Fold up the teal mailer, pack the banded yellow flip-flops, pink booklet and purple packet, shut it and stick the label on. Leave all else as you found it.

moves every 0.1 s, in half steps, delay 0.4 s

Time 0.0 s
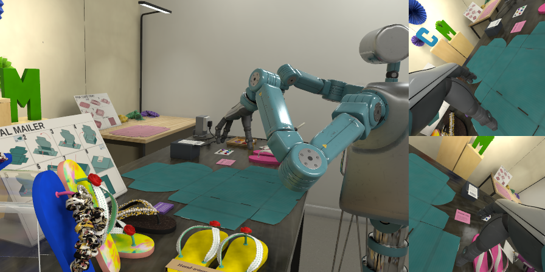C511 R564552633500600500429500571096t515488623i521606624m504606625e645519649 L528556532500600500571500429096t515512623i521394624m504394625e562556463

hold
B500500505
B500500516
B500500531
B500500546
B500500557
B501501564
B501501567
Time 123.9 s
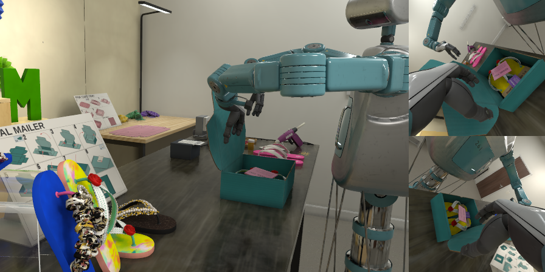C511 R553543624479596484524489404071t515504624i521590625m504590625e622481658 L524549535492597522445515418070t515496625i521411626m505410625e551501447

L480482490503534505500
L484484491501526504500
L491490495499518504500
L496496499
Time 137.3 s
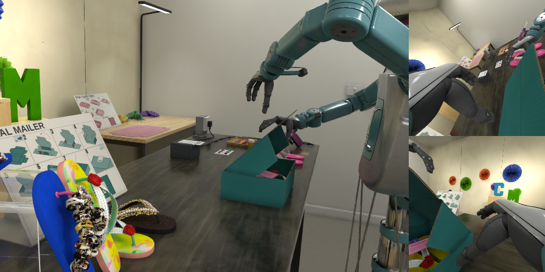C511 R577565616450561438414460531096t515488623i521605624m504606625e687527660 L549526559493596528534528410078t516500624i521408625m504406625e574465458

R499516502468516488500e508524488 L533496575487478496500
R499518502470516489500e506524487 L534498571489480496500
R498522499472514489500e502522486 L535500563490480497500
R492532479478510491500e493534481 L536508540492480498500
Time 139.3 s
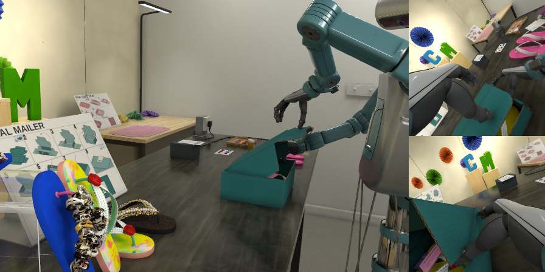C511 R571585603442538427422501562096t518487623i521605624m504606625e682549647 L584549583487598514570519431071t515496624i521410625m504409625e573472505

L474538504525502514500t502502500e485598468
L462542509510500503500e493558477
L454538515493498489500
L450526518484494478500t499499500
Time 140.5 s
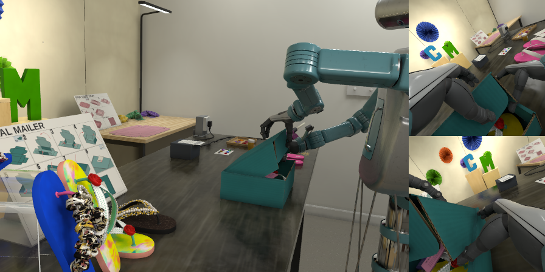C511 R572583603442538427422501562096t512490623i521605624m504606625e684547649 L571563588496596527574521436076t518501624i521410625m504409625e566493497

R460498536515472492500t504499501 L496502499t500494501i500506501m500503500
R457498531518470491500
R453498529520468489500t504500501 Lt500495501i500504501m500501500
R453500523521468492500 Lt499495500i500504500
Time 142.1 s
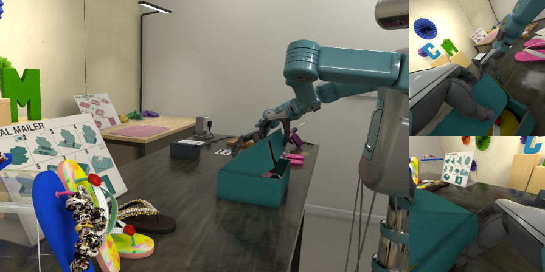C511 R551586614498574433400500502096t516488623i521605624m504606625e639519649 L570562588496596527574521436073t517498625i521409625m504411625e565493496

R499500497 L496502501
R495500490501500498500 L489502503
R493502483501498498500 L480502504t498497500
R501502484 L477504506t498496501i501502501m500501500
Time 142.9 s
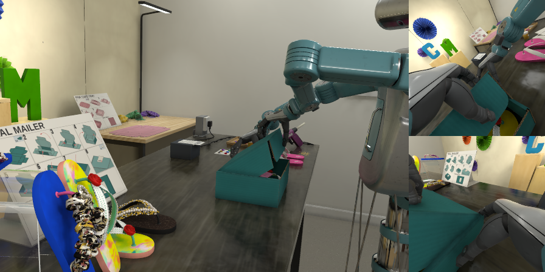C511 R550587611499574433400500502096t516488623i521607624m504606625e638518649 L568563588496596526574520436076t517501624i520409625m504410625e565493496

Ri501494502 L526544489518502522500t499492501i500504500e502562501
L528548490514500515500t498494501i500502501m500501500
Ri501494502 L528546492506498502500t498500500i500498500m500496500
L523534494493496487500t499504500i500495500m500494500e504532501
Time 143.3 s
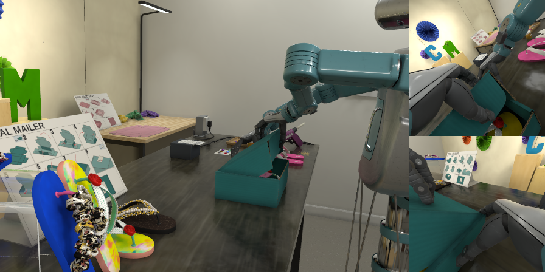C511 R551587610498574433400500503096t516488623i520609623m504606625e638518649 L568566588488594531572530437075t517500624i521410625m504411625e565499496

Ri502495502 L516520496484494476500t499504500i500495500m500495500e501518496
L511508499480494469500t499502500m500497500e499500497
Ri501494502 L508506500481496467500t499503500i500495500m500496500
L510506501481496467500t500503500m500495501
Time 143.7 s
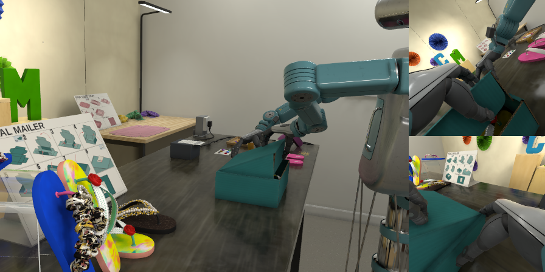C511 R551587609499574433400500503096t516488623i521607624m504606625e638518649 L572574586483592536571537440078t516500624i521407625m504407625e566509496

L511514499482496469500t500503500m500495501
Ri500498501 L509520499487498475500m501497501
L504522499493498483500
Ri500498500 L502518501495500488500m501502500
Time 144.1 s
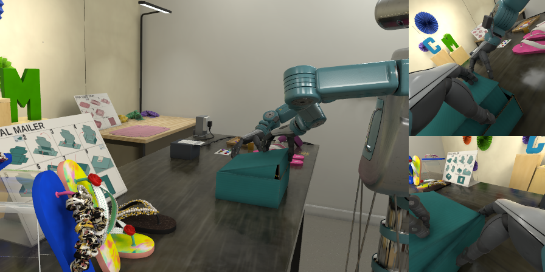C511 R551587609499574433400500502096t515488623i522604625m504606625e638518649 L575576585501597524579513440090t515506624i521400625m504400625e566507496

Ri500498500 L502512501
L502504501499500497500m500504500
L503504499
Ri500499500 Lm500504501
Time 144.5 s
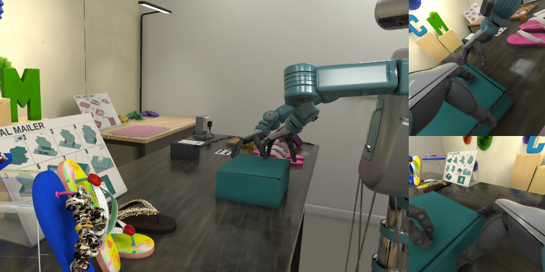C511 R551587609499574433400500502096t515488623i522605625m504606625e638518649 L577580585516597516581496441096t515508624i521399625m504395625e566508497

Ri499498500 Lm500505501
Ri499496501
Ri499494502 Lm499506501
Ri500492503
Ri500492502
hold
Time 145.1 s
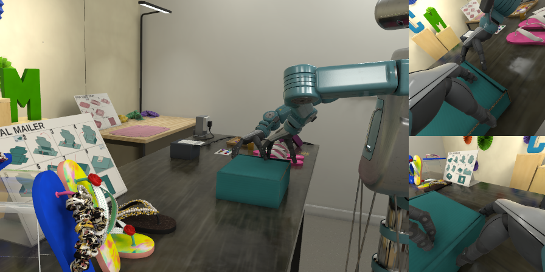C511 R551587609499574433400501502096t515488623i521603624m504606625e638518649 L577580585518597515581495441094t515508624i521399625m505397625e566508497

hold
hold
Ri500495501 Lm499500501
hold
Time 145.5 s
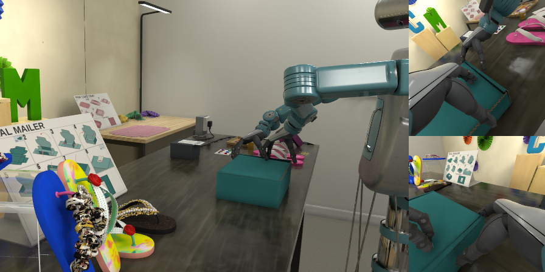C511 R551587609499574433400500502096t515488623i521598626m504606625e638518649 L577580585518597515581495441092t515508624i521399625m505401625e566508497

Lm499499501
Ri499494501
Lm499498500
hold
Lm499497500
Ri500493502
hold
Ri500494501 Lm499497500
Lm499496500
Ri500495500
Ri500496501
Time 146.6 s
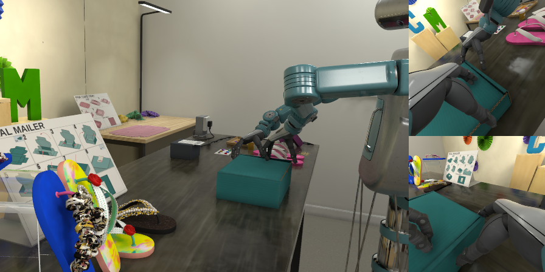C511 R551587609499574433400500502096t515488623i520597626m504606625e638518649 L577580585518597515581495441093t515508624i521399625m504401625e566508497

Ri500495501 Lm498495500
hold
hold
Lm499495500
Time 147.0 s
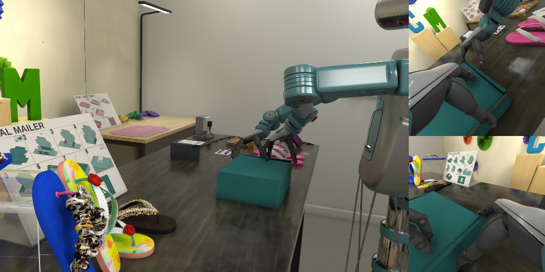C511 R551587609499574433400500502096t515488623i521597626m504606625e638518649 L578580585518597515580495441093t515508624i521399625m504400625e566508497

hold
Lm499494499
hold
hold
hold
Lm499496500
hold
Ri501495501 Lm500496501
hold
hold
Ri500495501 Lm500496500
hold
hold
hold
Lm499497500
hold
hold
hold
hold
Ri499495501
hold
hold
hold
Ri500495501
hold
hold
hold
Ri500496501
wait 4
Ri501496500
Ri501497500 Lm500497499
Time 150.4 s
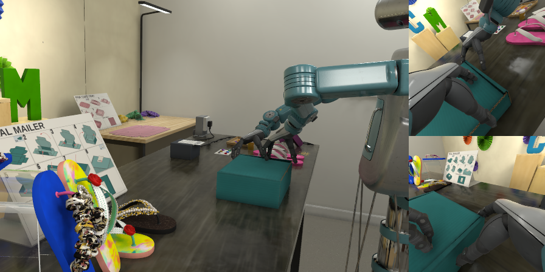C511 R551587609499574433400500502096t515488623i521598626m504606625e638518649 L578580585518597515581495441094t515508624i521399625m504399625e566508497

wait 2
Ri500496501
Ri500495501
R500500500 Lm499498501
Ri499494501
hold
Ri499493501
Ri500493502
Ri500493502
hold
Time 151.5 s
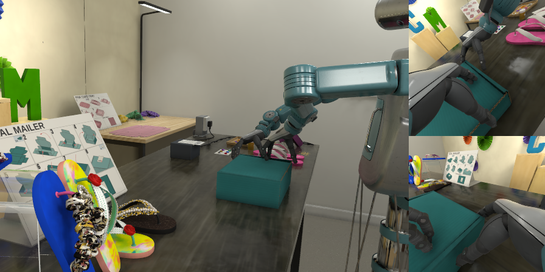C511 R551587609499574433400500502096t515488623i520597626m504606625e638518649 L577580585518597515581495441094t515508624i521399625m504399625e566508497

Ri500493501
Ri500494501
Ri500495501
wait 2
Ri500496500
hold
Ri501497500
Ri501495501
Ri501496501
Rt500502501i500494502m500499500 Li500501500m500499501
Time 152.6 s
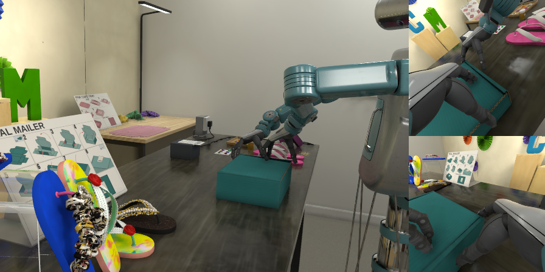C511 R551587609499574433400500502096t515488623i521597626m504606625e638518649 L577580585518597515581495441094t515508624i521399625m504399625e566508497

R499490510t500511502i500499501m500494500 L498494499t500494500i500507500m500506500
R498476527t500517501i500502499m500488500 L497478497498502499500t500489500i500512500m500512500
R501450544i500505499m500488500 L488460484499510502500t500489500i500512500e492460479
R510426555t500510500m500488500 L479448466499520504500t500490500i500511500m500512500
R522424559505504504500t499510500m500488500 L471448453498528506500t500489500i500512500m500512500
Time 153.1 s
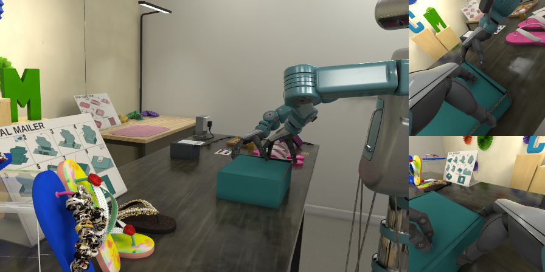C511 R551586610499574433400501502095t515491624i521596627m504605625e638518650 L577580585518597515581494441090t515506625i521402625m504400626e566508497

R533442563511512505500t500514500i500501500m500488500 L465452445500532506500t500489500i500512500m500512500
R544464568518518510500t500512500i500502499m500488500 L464456441500534506500t500490500i500505500m500507500
R550482570523524513500t500510500m500488500 L462456440498536506500t500492500i500505500m500505500e502444427
R554490569524526516500t500498500i500501500m501500500 L462458440498536508500t500497500m500504500
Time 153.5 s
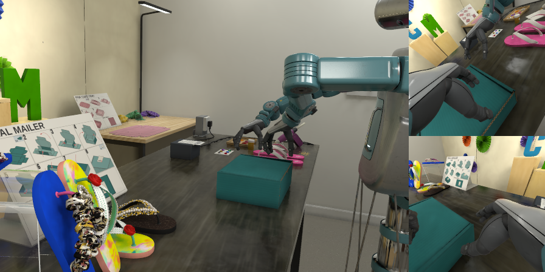C511 R553573621498575434400499503072t515508625i521602626m504589625e644509655 L573570579517598512572496431061t515492625i521417625m504416625e564498489

R554492569524526516500t500502499i500498500m500501499 L464456441498536508500t500497500
R552492568525526514500t500499500i500502499m500497500 L470462449498530506500t500497499i500503499
R552494568525526514500t500502500i500496499m500495500e555466511 L474472463499522504500t500499500i501500500
R552496570525526514500t500502500i500491499e566490510 L484484476499514504500i500499500
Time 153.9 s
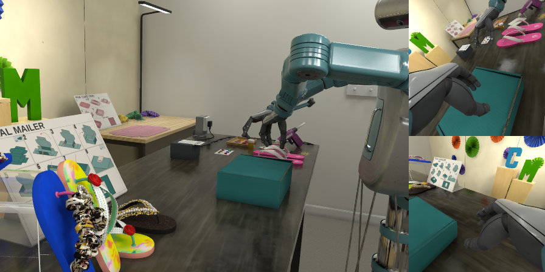C511 R564568638478584451403487521056t515518625i521601626m504578625e659498663 L564560564513599507550499413042t515482625i521426625m504425625e564488473

R553500573527526513500i500489500m500496500e575510508
R552496570527526515500t500502500i500488500e577526507 L500500500500502500500
R552496568525526514500t500502500i500487500e581540502 Le498506499
R550496568525526514500t500502500i500488500e578544497 Le501492504
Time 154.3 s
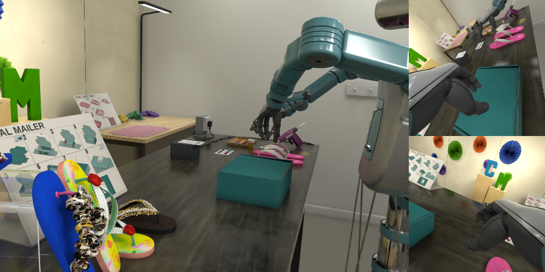C511 R573567651463588470410473534050t515519624i521595625m504574625e672491665 L560554557511599505537500407039t515481625i521427625m504426625e566482464

R552496570527528515500i500488500e568538492
R552498570527528515500i500499500m500499500e555528490
R550494570527526515500t500506499i500499500m500498500e543516490
R548496569527526515500t500501500i500496500m500501500
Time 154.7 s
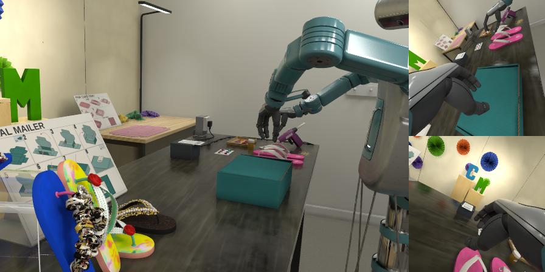C511 R584566667450586496421457544038t515522624i521579625m504571625e689499666 L560554557511599505536501407040t515481625i521426625m504426625e566482464

R548496569526526517500t500501500i500495500m500499500
R548498569524526516500t500497501i500498500m500501500
R548498569524528516500i500499500
R548498569527528515500
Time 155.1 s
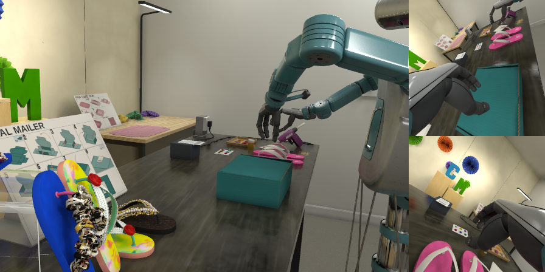C511 R595565683443579523436440548032t515525624i521575625m504570625e699503664 L560554557511599505537501407040t515481625i521426625m504426625e566481464

R548500567527526515500
R542500559523524513500
R531500547518520510500
R518500529511512505500
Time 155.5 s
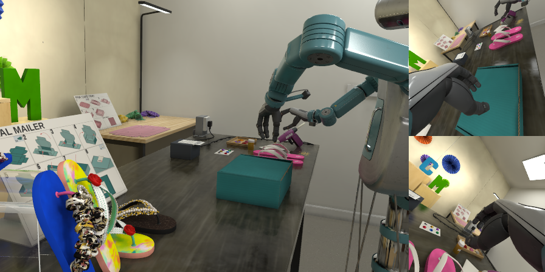C511 R605563699442565548453424546033t515522625i521571625m504571625e700504664 L560554557511599505537500407040t515481625i521426625m504426625e566481464

R509500513
hold
hold
hold
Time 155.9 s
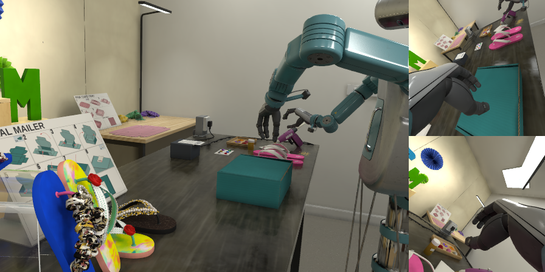C511 R612563710445553564465415541033t515522625i521571625m504571625e697506665 L560555557511599505537500407040t515481625i521426625m504426625e566481464

B501499504
B504498515
B507496530
B510494544
B513493555
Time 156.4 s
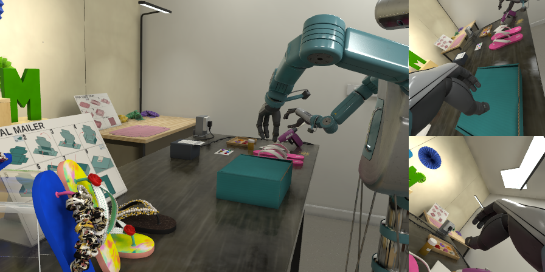C511 R612563710445553564466415541033t515522625i521571625m504571625e696506665 L560554557511599505537500407040t515481625i521426625m504426625e567481464

B515492563
B516491568
B516491570
B516491567
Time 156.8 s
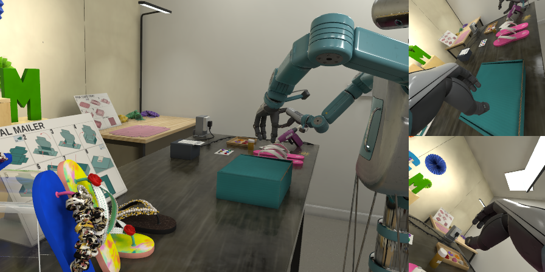C511 R591563706438553558461415537033t515522625i521571625m504571625e675506671 L555554548511599506546501411040t515481625i521426625m504426625e573481455

B514492561
B512493553
B510495542
B506496528
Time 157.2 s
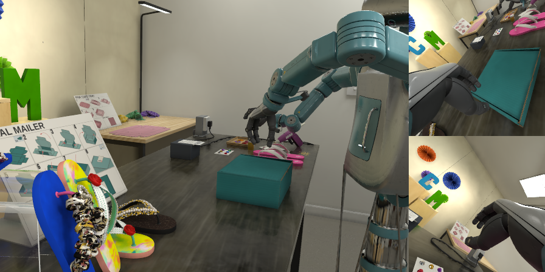C511 R550563692428553544454415528033t515522625i521571625m504571625e640506675 L548555530509599508564501423040t515481625i521426625m504426625e586482442

B503498513
hold
hold
hold
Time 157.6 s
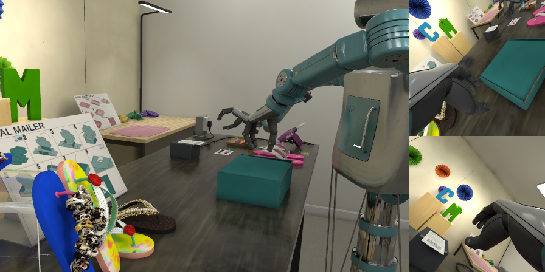C511 R523563676422553532451415520033t515522625i521571625m504571625e618506674 L546555516508599510575501434040t515481625i521426625m504426625e595482436

hold
hold
R496516501
R489536501
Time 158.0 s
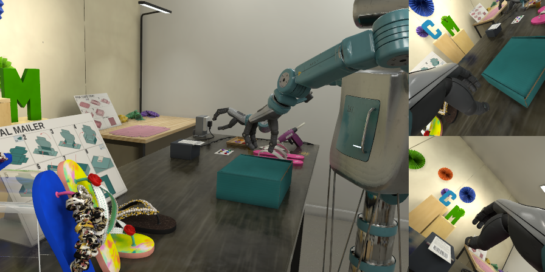C511 R521563675421553531451415520033t515522625i521571625m504571625e617506674 L546554515508599510576500435040t515481625i521426625m504426625e595482436

R481562500500498500500
R475582501e447554469
R470588501e449566461
R467582505500500500500
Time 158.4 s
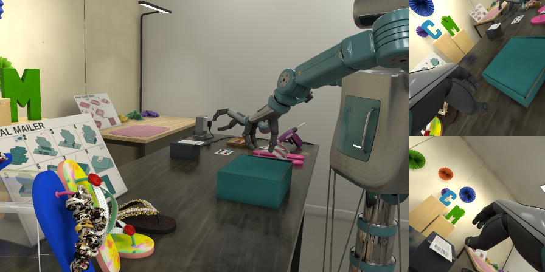C511 R520566675421553531451415520033t515522625i521571625m504571625e614508673 L546554515508599510576500435040t515481625i521426625m504426625e595481436

R462558509
R456538514
R457518516
R462508515
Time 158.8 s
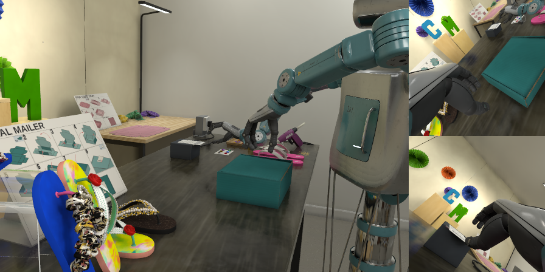C511 R513585676421553530451415519033t515522625i521571625m504571625e603520665 L546554515508599510576500435040t515481625i521426625m504426625e595481436

R471500512
R479500508
hold
hold
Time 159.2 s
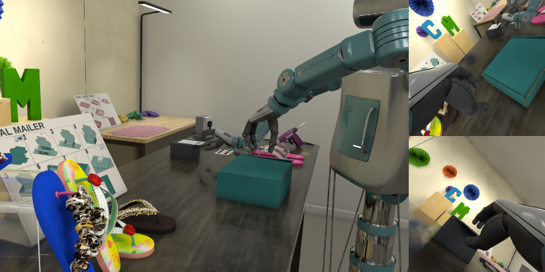C511 R505589679421553530451415519033t515522625i521571625m504571625e597527658 L546554515508599510576500435040t515481625i521426625m504426625e595481436

hold
Rt500504500i500497500m500497500
Rt500507500i500495500m500495500
Ri500495500
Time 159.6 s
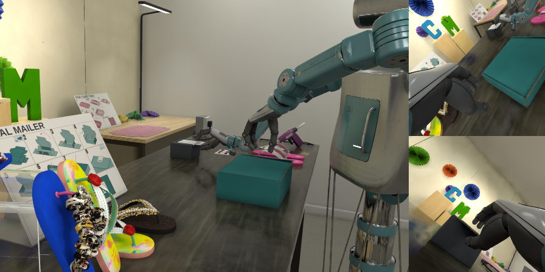C511 R502589680421553530451415519033t515522625i521571625m504571625e595529656 L546554515508599510576500435040t515481625i521426625m504426625e595481436

Rt500506500i500495500m500495500
Rt500505500i500495500m500495500
Rt500505500i500495500m500495500
Rt500506500i500494500m500495500
Rt500506500i500494500m500495500
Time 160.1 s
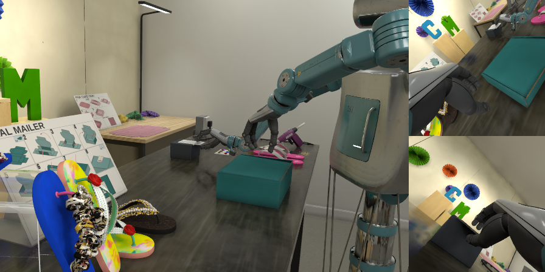C511 R502589680421553530451415519021t515529625i521566625m504565625e595529656 L546555515508599510576500435040t515481625i521426625m504426625e595481436

Rt500506500i500494500m500495500
Rt500506500i500494500m500495500
Rt500506500i500499500m500500499
Rt500506498i500495498m500498499
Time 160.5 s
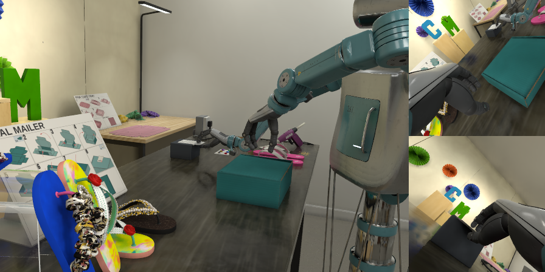C511 R502589680421553530451415519008t515536625i521559626m504559625e595529656 L546555515508599510576500435040t515481625i521426625m504426625e595481436

Rt501508496i500494497m500497498
Rt501509496i499490497m500494499
Rt501509497i499490497m500494498
Rt500509497i499490497m500494498
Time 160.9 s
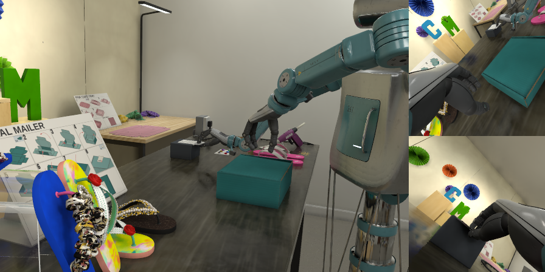C511 R502589680421553530451415519002t515540625i521557626m504558625e595529656 L546554515508599510576500435040t515481625i521426625m504426625e595481436

Rt501510496i499490496
Rt501511496i499489496m501494497
R500502500
R504498499t501513495i499488495m500493497
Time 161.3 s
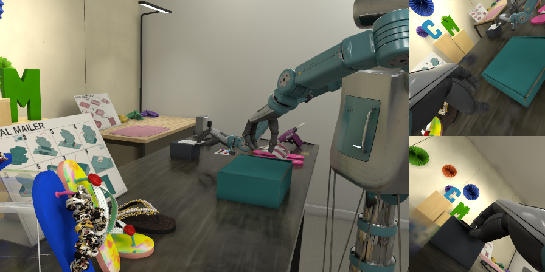C511 R502588680420552531451415519000t515542624i521556626m504557626e595529656 L546554515508599510576501435040t515481625i521426625m504426625e595481436

R508488496
R514478494t501514494i499486494m500493497
R521464492501498503500
R525448493503500509500t502516494i500487495
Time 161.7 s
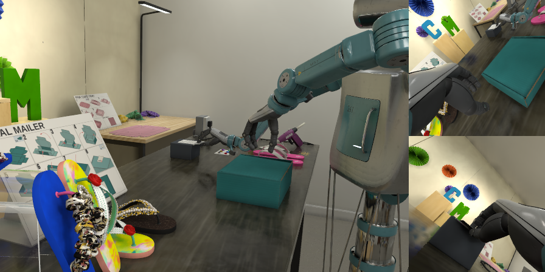C511 R502588680421553530451415519000t515543624i521555626m504556625e596528657 L546555515508599510576500435040t515481625i521426625m504426625e595482436

R528438490505500512500
R533434487506500514500e530460530
R545430483505498516500
R561428477505498516500
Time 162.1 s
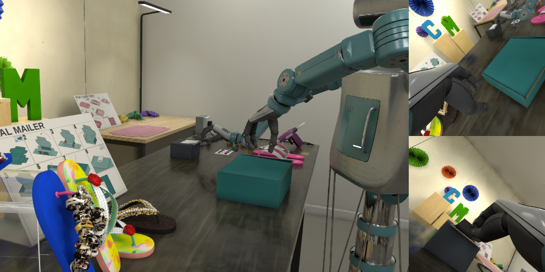C511 R507579678419549531454413518000t515543623i521553625m504554625e600522662 L546554515508599510576501435040t515481625i521426625m504426625e595481436

R565436466506498514500
R554450448505494512500
R538468426501490509500
R522484408501486504500
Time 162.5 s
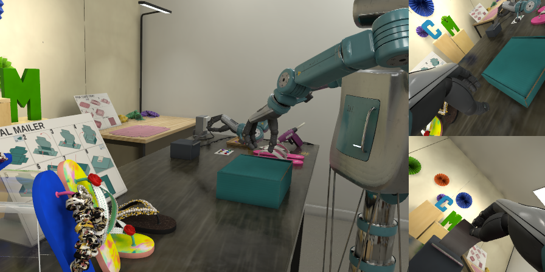C511 R516566675415540533462409514000t515543624i522553625m504554625e609513670 L546555515508599510576500435040t515481625i521426625m504426625e595481436

R513496397501484503500
R510500392500484500500
R510500392500482500500e469516484
R510498392500482500500e465514483
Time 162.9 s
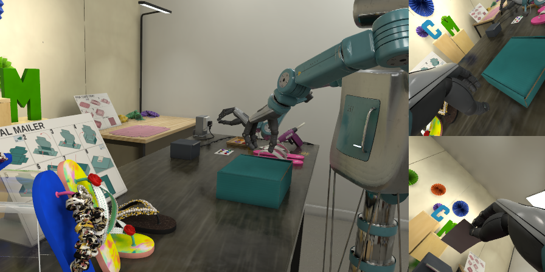C511 R525558660410535528467406511000t515543624i522553625m504554625e614511672 L546555515508599510576500435040t515481625i521426625m504426625e595481436

R508498392500482500500e464516481
R510498392500484500500
R510498394500484500500
R510500394500484500500
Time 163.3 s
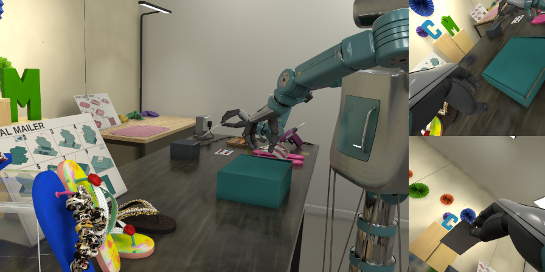C511 R527557637408534517466406506000t515543624i522553625m504554625e608514669 L546555515508599510576500435040t515481625i521426625m504426625e595482436

R510500394500482500500e457526464
R510498392500482500500e454524459
R510496392500482500500e455526455
R510498394500484500500e457528451
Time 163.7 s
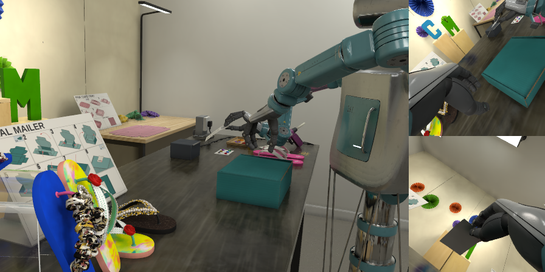C511 R529557610406535505465406502000t515543624i522553625m504554625e600519664 L546554515508599510576500435040t515481625i521426625m504426625e595481436

R508498406500486500500e462526453
R506498426500488500500e473518460
R504500453500492500500
R502500480
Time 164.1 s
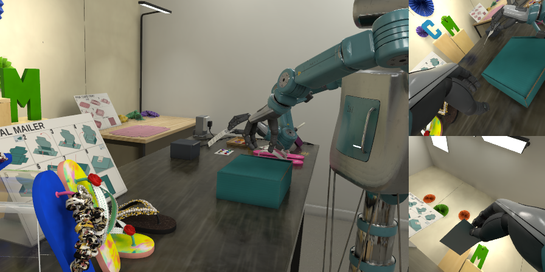C511 R531556587406534494466406498000t515543624i522553625m504554625e590525654 L546555515508599510576500435040t515481625i521426625m504426625e595482436

R501502496500498500500
hold
hold
B500500499
